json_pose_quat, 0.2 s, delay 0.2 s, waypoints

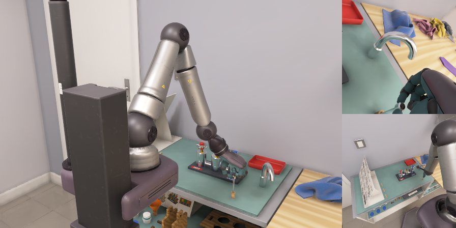R 412 -171 94, 0 0 -100, 50 -86 0, 2, tips 18 33 106, 18 58 108, 7 44 70, -9 40 62, -21 39 57. Base. Camera -608 -609 724, 77 56 -32, 58 -81 -1
{"arm": {"position": [0.412, -0.171, 0.094], "rotation": [0.001, -0.965, -0.261, 0.002], "gripper": 0.002, "thumb": [0.018, 0.033, 0.106], "index": [0.018, 0.058, 0.108], "middle": [0.007, 0.044, 0.070], "ring": [-0.009, 0.040, 0.062], "little": [-0.021, 0.039, 0.057]}, "base": [0.000, 0.000, 0.000]}

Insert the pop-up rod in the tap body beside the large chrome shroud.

{"arm": {"position": [0.412, -0.171, 0.105], "gripper": 0.000, "thumb": [0.018, 0.036, 0.105], "index": [0.019, 0.053, 0.106], "middle": [0.007, 0.044, 0.067], "ring": [-0.009, 0.040, 0.059], "little": [-0.020, 0.040, 0.054]}}
